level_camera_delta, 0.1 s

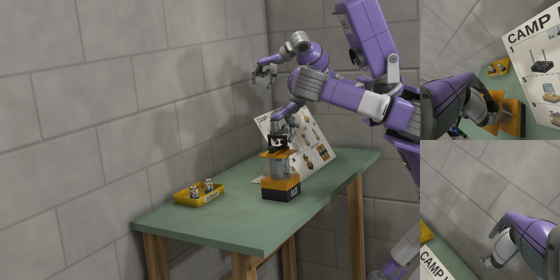R 181 262 1988, -32 94 12, -88 -34 33, 28, tips 16 17 124, 15 77 126, 6 44 74, -10 40 66. L 220 444 1743, 1 99 -17, 100 1 8, 18, tips 15 -24 124, 16 -70 125, 7 -44 73, -10 -40 64. Base. Camera 643, -2 23 97, 99 11 0

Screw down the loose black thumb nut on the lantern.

R500500500500500500499t500500500i500500500m500500500r500500500 L500501499499496500495t500500500i500510500m499500502r500500501 B500500500
